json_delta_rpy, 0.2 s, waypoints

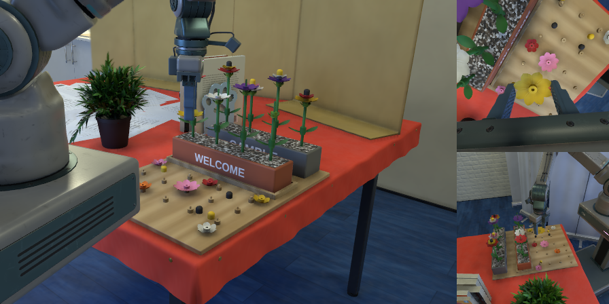R 496 -35 182, 0 0 -100, -92 -40 0, 53. Base. Camera -351 -485 442, 86 37 -34, 40 -91 4

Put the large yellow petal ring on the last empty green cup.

{"arm": {"position": {"x": 17.6, "y": -40.4, "z": 43.4}, "rotation": {"roll": -0.2, "pitch": 0.3, "yaw": 8.1}, "grip": 0.46}, "base": {"forward": -0.2, "left": 0.0, "turn_left": 0.0}}
